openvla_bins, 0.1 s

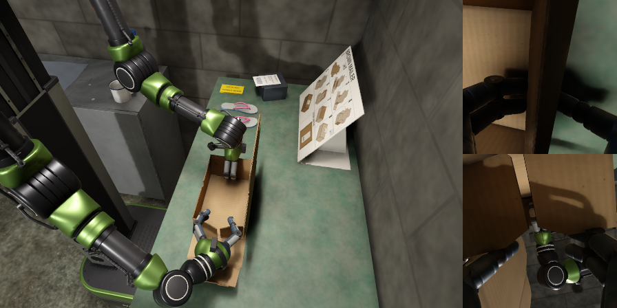R -35 184 794, 12 -57 81, -98 -19 1, 51, tips 0 -32 142, 12 37 145, -12 35 144. L 3 68 992, -3 78 63, 17 -62 77, 22, tips 0 20 126, 12 -20 129, -12 -20 129. Base. Camera 804, 0 -66 -75

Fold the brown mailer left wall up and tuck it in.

128 128 128 128 128 128 105 128 129 126 128 128 127 128 128 127 129 128 129 128 128 128 0 128 126 128 128 131 128 128 130 128 128 128 128
